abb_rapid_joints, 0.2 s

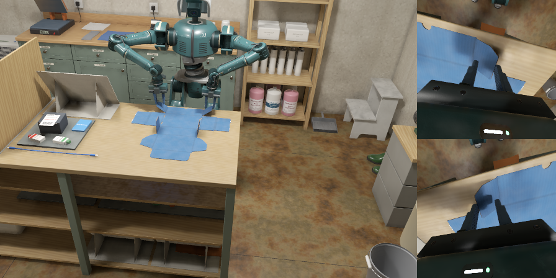R joints 97 47 -119 121 -97 64 -106, 366 -170 57, 0 7 -100, 1 100 7, 37. L joints 100 40 -121 119 85 -60 78, 369 140 58, 0 -8 -100, 1 100 -8, 37. Torso joints 439. Base. Camera 2370 313 1156, -83 -7 -56, -11 99 3
T_ROB_R: MoveAbsJ [97.1,47.2,-118.7,120.8,-96.6,63.6,-105.9], vmax, fine, tool0;
T_ROB_R: g_MoveTo 37.2;
T_ROB_L: MoveAbsJ [99.5,40.3,-121.2,119.4,84.8,-60.4,77.8], vmax, fine, tool0;
T_ROB_L: g_MoveTo 36.9;
Set_torso [439.4];
Set_base [0.0,0.0,0.0];

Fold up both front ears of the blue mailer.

T_ROB_R: MoveAbsJ [96.7,47.3,-118.5,120.6,-96.4,62.6,-106.3], vmax, fine, tool0;
T_ROB_R: g_MoveTo 35.4;
T_ROB_L: MoveAbsJ [99.2,40.3,-121.0,119.2,84.8,-59.5,77.5], vmax, fine, tool0;
T_ROB_L: g_MoveTo 35.3;
Set_base [-0.1,0.0,0.0];
